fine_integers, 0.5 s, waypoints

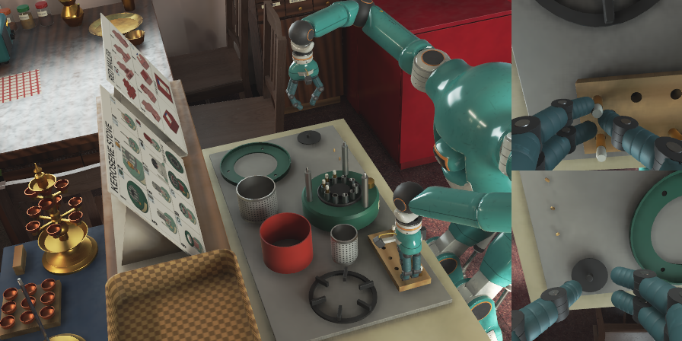R 437 -377 200, 0 -1 -100, 100 -7 0, 25, tips 0 -22 146, 12 20 147, -12 20 147. L 399 263 61, -1 0 -100, -14 -99 0, 1, tips 0 10 145, 12 -10 147, -12 -7 146. Base. Camera 929 1283 1245, -15 -79 -60, -96 26 -11
43709,-37672,20019,22899,21395,-17,2503,0,-2181,14567,1151,2033,14667,-1152,2032,14676,39904,26296,6051,31321,-2264,-105,126,0,986,14508,1152,-1026,14716,-1151,-673,14569,0,0,0

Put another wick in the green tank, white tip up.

43690,-37694,20023,22900,21393,-16,2529,0,-2190,14564,1152,2013,14667,-1152,2011,14675,39984,26208,13141,31372,-1398,-97,0,0,624,14368,1152,-508,14587,-1151,-606,14536,-1,8,0
